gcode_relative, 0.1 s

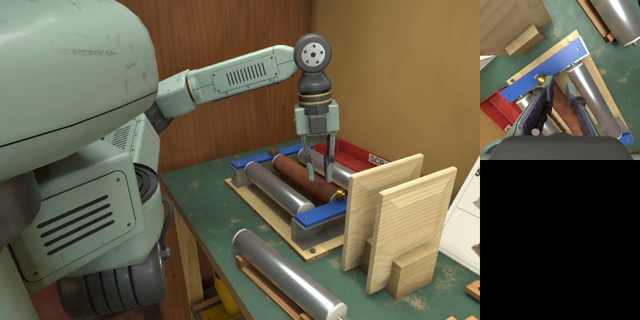R 682 -11 137, 1 -10 -99, -59 80 -9, 22. Base. Camera 104 -343 477, 65 64 -42, 68 -73 -6

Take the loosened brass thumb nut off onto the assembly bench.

G91 G1 X3.0 Y-0.5 Z-1.4 A-2.0 B-2.0 C-10.1 S50.2
